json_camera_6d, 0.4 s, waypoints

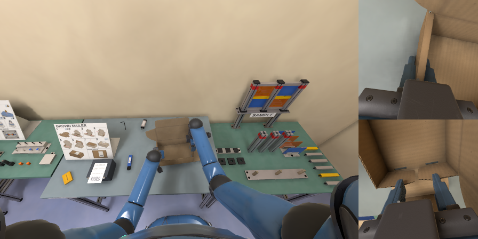R 87 174 895, 0 65 76, -14 -75 64, 53. L -146 233 916, -6 16 98, 99 -11 8, 14. Base. Camera 870, 0 -66 -75
{"right": {"position": [0.087, 0.174, 0.895], "rotation": [-0.989, 0.108, -0.096, -0.145, -0.755, 0.640], "gripper": 0.053}, "left": {"position": [-0.146, 0.233, 0.916], "rotation": [-0.118, -0.981, 0.154, 0.991, -0.106, 0.082], "gripper": 0.014}, "base": [0.000, 0.000, 0.000]}

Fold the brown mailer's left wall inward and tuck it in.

{"right": {"position": [0.088, 0.181, 0.903], "rotation": [-0.990, 0.108, -0.094, -0.144, -0.746, 0.650], "gripper": 0.054}, "left": {"position": [-0.146, 0.243, 0.931], "rotation": [-0.112, -0.982, 0.153, 0.992, -0.102, 0.071], "gripper": 0.029}, "base": [0.000, 0.000, 0.000]}
